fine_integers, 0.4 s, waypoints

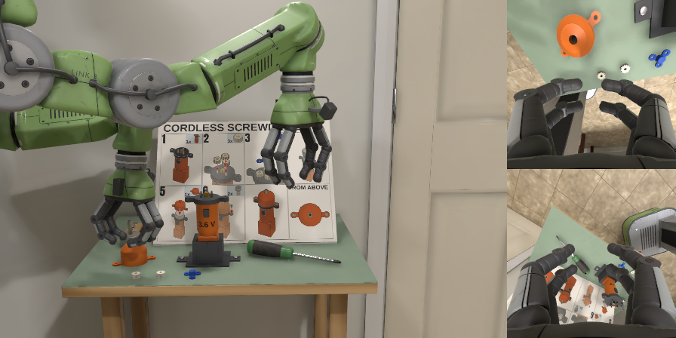R 521 -358 210, 0 0 -100, -95 32 0, 48, tips 18 -32 147, 18 32 147, -18 32 147, -18 -32 147. L 370 -65 65, -14 1 -99, 30 -95 -5, 24, tips 18 20 131, 18 -20 130, -18 -20 130, -18 20 130. Base. Camera -253 -808 418, 80 56 -21, 57 -82 -1
52064,-35827,20992,-18381,25474,-21,4779,1842,-3213,14681,1842,3166,14686,-1842,3167,14686,-1842,-3170,14686,37037,-6477,6530,-30645,-4727,2143,2414,1842,2028,13102,1842,-1987,13036,-1842,-1985,13036,-1842,1989,13037,0,0,0

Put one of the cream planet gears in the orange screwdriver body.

52058,-35823,20994,-18379,25471,-19,4818,1842,-3221,14686,1842,3202,14691,-1842,3202,14691,-1842,-3205,14692,35533,-8185,4460,-31281,510,2647,2422,1842,1959,13025,1842,-2043,13113,-1842,-2042,13113,-1842,2045,13113,2,-9,-1
